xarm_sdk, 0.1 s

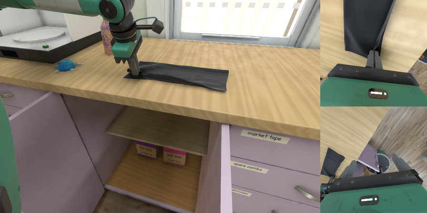R 642 -16 1156, 0 0 -100, 0 -100 0, 110. L 377 462 904, 21 23 -95, -63 -71 -31, 2. Camera 219 -20 1133, 36 71 -61, 88 -47 -2
right.set_servo_cartesian([642.4, -16.4, 1155.9, 179.9, 0.1, 0.0])
right.set_gripper_position(850)
left.set_servo_cartesian([376.8, 462.1, 904.1, -162.1, -0.4, -41.6])
left.set_gripper_position(18)

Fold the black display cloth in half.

right.set_servo_cartesian([642.5, -16.4, 1156.0, 180.0, 0.1, 0.0])
left.set_servo_cartesian([375.9, 462.2, 903.8, -162.1, -0.4, -41.5])
left.set_gripper_position(158)
